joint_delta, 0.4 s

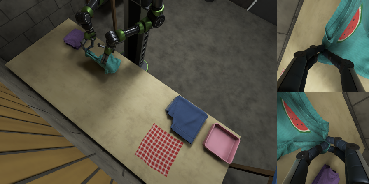R joints -18 -16 109 18 -86 39, 426 -98 190, 60 3 -80, 71 -47 52, 0, tips 0 5 142, 12 16 146, -12 14 143. L joints -20 -15 108 18 -86 40, 428 82 191, 60 -4 -80, -73 -45 -52, 0, tips 0 7 146, 12 -4 146, -12 -4 148. Torso joints 837. Base. Camera 781 592 1113, -33 -15 -93, -60 79 8

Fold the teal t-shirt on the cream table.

R497518473500514535501t500515489i500485494m500485493 L500519472501509534500t500474485i500519491m500522488 B500500500
